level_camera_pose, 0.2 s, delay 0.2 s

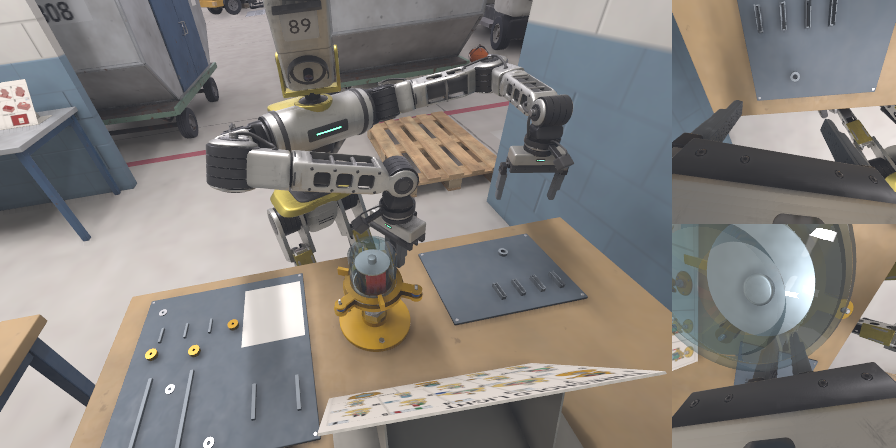R 80 525 516, -1 100 -1, -63 0 77, 17. L 423 498 681, 0 100 0, -99 0 15, 110. Base. Camera 676, -6 63 78, 100 10 0
R520631379499600499437500577017 L606625420500600500401500515110 B500500500

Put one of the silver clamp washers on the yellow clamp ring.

R520630379499600499436500577022
